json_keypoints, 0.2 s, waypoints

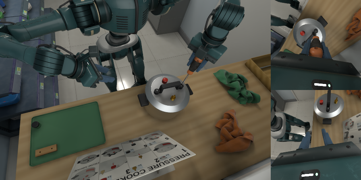R 366 -249 1128, -2 70 -71, 100 1 -1, 39. L 492 78 1139, -1 0 -100, 96 27 -1, 33. Base. Camera 677 -347 1552, -41 31 -86, 51 86 7
{"right": {"points": [367.8, -333.1, 1213.5, 336.2, -249.2, 1128.5, 395.6, -248.4, 1127.9]}, "left": {"points": [493.1, 77.4, 1259.1, 517.8, 84.9, 1138.9, 466.9, 70.7, 1139.2]}, "base": [0.0, 0.0, 0.000]}

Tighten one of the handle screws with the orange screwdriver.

{"right": {"points": [368.0, -333.1, 1213.4, 336.4, -249.1, 1128.4, 395.8, -248.2, 1127.9]}, "left": {"points": [493.6, 77.8, 1257.1, 502.1, 80.1, 1136.9, 482.3, 75.4, 1137.2]}}
